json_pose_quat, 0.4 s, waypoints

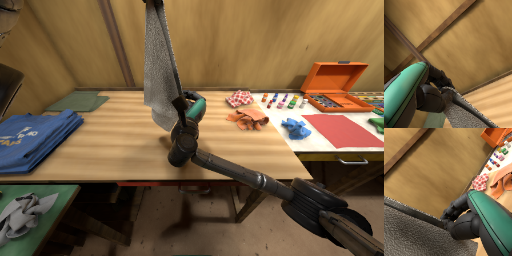R 564 30 1057, 87 50 1, 50 -87 3, 0, tips 14 48 121, 23 53 125, 4 55 125, -12 49 122, -28 51 109. L 560 77 1287, 51 10 -86, -84 -15 -52, 0, tips 16 -48 120, 22 -59 125, 4 -58 124, -12 -54 121, -27 -56 109. Base. Head 0 32. Camera 165 0 1261, 75 0 -66, 0 -100 0
{"right": {"position": [0.564, 0.030, 1.057], "rotation": [0.173, -0.677, -0.193, -0.689], "gripper": 0.000, "thumb": [0.014, 0.048, 0.121], "index": [0.023, 0.053, 0.125], "middle": [0.004, 0.055, 0.125], "ring": [-0.012, 0.049, 0.122], "little": [-0.028, 0.051, 0.109]}, "left": {"position": [0.560, 0.077, 1.287], "rotation": [0.209, -0.739, 0.617, -0.169], "gripper": 0.000, "thumb": [0.016, -0.048, 0.120], "index": [0.022, -0.059, 0.125], "middle": [0.004, -0.058, 0.124], "ring": [-0.012, -0.054, 0.121], "little": [-0.027, -0.056, 0.109]}, "base": [0.000, 0.000, 0.000], "head": [0.001, 0.551]}

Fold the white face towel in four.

{"right": {"position": [0.562, 0.019, 1.060], "rotation": [0.168, -0.635, -0.265, -0.706], "thumb": [0.019, 0.071, 0.108], "index": [0.019, 0.036, 0.117], "middle": [0.005, 0.046, 0.120], "little": [-0.028, 0.052, 0.109]}, "left": {"position": [0.560, 0.087, 1.279], "rotation": [0.202, -0.712, 0.648, -0.178], "thumb": [0.020, -0.069, 0.108], "index": [0.020, -0.041, 0.117], "middle": [0.004, -0.052, 0.121]}, "base": [0.000, 0.001, 0.000], "head": [0.000, 0.553]}
